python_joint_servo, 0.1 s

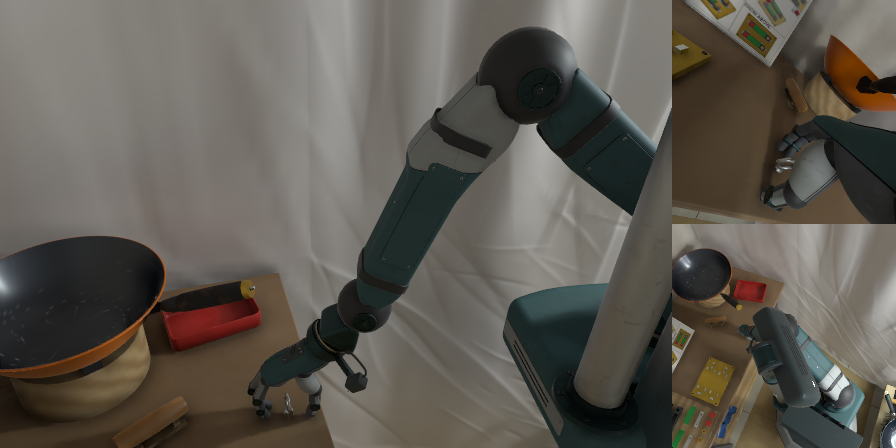R joints -82 43 117 -16 0, 118 528 794, 0 0 -100, 14 99 0, 54, tips 15 12 124, 24 82 125, 6 81 125. Torso joints 611. Base. Camera -425 505 1468, 85 -8 -52, -9 -100 1
arm.servo_j([-1.433, 0.747, 2.037, -0.288, -0.001])
arm.gripper.move(0.054)
arm.move_thumb(0.015, 0.012, 0.124)
arm.move_index(0.024, 0.082, 0.125)
arm.move_middle(0.006, 0.081, 0.125)
torso.move(0.611)
base.move(0.000, 0.000, 0.000)

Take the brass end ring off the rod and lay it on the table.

arm.servo_j([-1.434, 0.739, 2.040, -0.282, -0.001])
